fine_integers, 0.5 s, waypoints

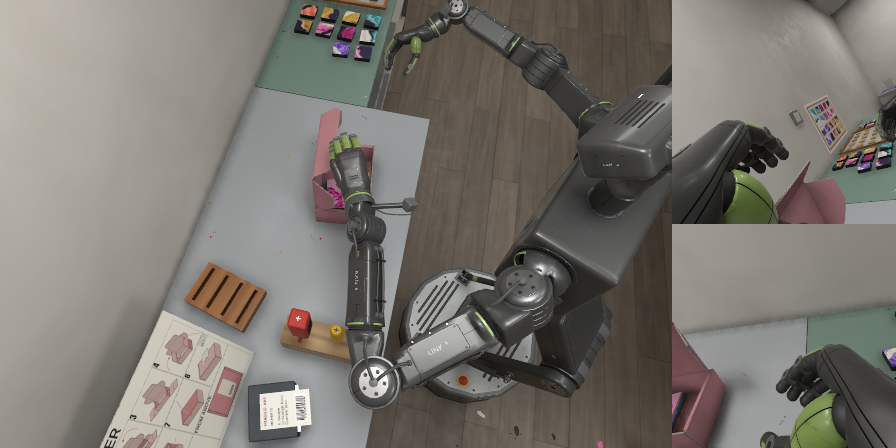R 635 -259 1030, -19 75 -64, 97 24 0, 41, tips 15 19 125, 21 75 125, 4 75 125, -13 75 121, -28 77 109. L 510 123 1139, 50 -55 -67, -58 36 -73, 67, tips 15 -6 124, 21 -88 125, 4 -88 125, -13 -88 122, -27 -89 109. Base. Camera 170 611 2025, 27 -33 -90, -79 -62 -1
63490,-25862,103007,-14543,-18603,-6779,4075,1471,1901,12454,2094,7489,12542,399,7463,12549,-1258,7538,12143,-2753,7731,10901,51041,12326,113935,-11998,24010,-11590,6681,1468,-587,12438,2126,-8752,12512,380,-8784,12527,-1270,-8797,12191,-2703,-8888,10928,0,0,0

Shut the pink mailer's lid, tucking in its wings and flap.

63513,-25854,102997,-14532,-18600,-6783,4051,1479,1899,12455,2089,7453,12538,401,7468,12545,-1255,7542,12140,-2744,7712,10895,51065,12278,113933,-12000,24006,-11597,6686,1478,-585,12489,2120,-8748,12553,384,-8741,12514,-1267,-8812,12191,-2730,-9028,10921,665,-2259,1882
